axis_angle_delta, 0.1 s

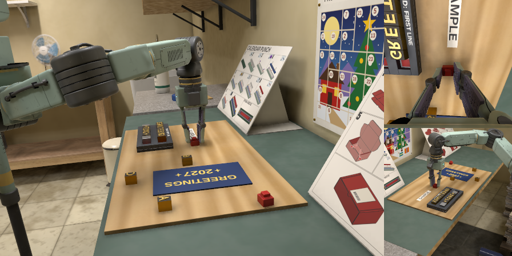R 696 34 897, 0 0 -100, 100 4 0, 25. Camera 584 -831 1177, 12 95 -28, 99 -14 -7

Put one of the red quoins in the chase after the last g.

position: 0.0 0.0 1.1; gripper: 2.1
